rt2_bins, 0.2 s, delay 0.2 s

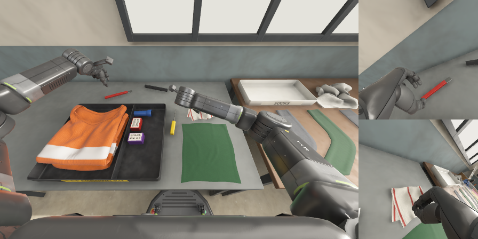R 530 -97 59, 5 -6 -100, 69 -72 8, 0, tips 15 48 122, 25 51 125, 5 48 124, -10 42 59, -21 41 54. L 667 412 151, 14 4 -99, -93 -33 -14, 34, tips 15 -22 124, 24 -71 125, 6 -71 125, -10 -41 66, -22 -39 59. Base. Head 0 50. Camera 95 2 561, 60 0 -80, 0 -100 0

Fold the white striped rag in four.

0 127 128 128 128 128 123 236 128 118 130 130 137 130 128 137 129 128 126 131 129 126 130 128 128 128 128 128 128 164 128 128 128 128 128 128 128 128 128 128 128 128 128 128 128 128 128 128 128 128
